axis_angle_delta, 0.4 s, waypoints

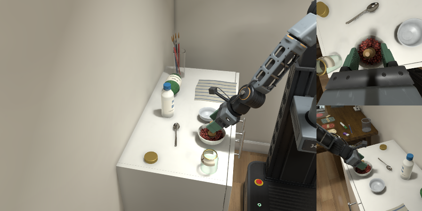R 220 -438 85, -5 -64 -77, -100 9 -1, 56. Camera 1096 -401 790, -78 -23 -58, -25 97 -4

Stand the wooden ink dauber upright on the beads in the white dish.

position: 0.3 2.4 6.4; rotation: -0.86 -0.50 -0.02 0.6; gripper: 7.0
